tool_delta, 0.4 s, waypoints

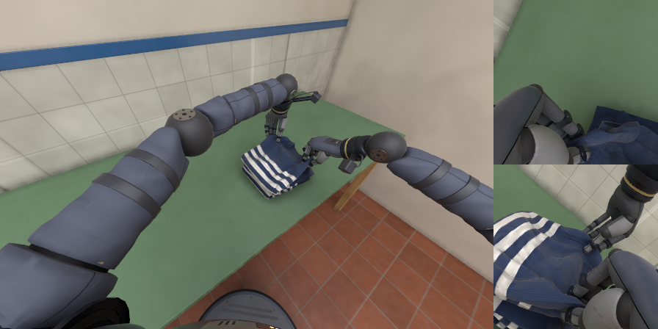R 208 400 402, -17 96 22, -59 -28 76, 1, tips 16 38 126, 22 53 127, 4 54 127, -13 48 122, -28 49 109. L 127 402 541, -2 96 -26, -5 -26 -96, 1, tips 14 -34 125, 20 -51 126, 1 -50 127, -13 -48 122, -28 -49 110. Head 7 46. Camera 521, 0 72 70, 100 0 0

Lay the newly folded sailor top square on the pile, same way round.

R500494519500500500499t504537482i497478490m501487493r500499500l500501500 L499495519500500500499t505462482i499521491m504512494r500500500l500500500
